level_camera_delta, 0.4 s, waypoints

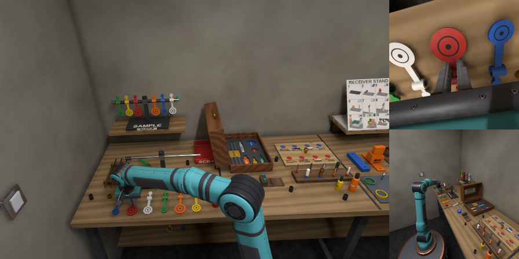R -342 923 846, 0 98 17, -100 0 -3, 12. Base. Camera 939, -2 52 86, 100 4 0

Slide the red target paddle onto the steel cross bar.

R494485502503500500488 B500500500
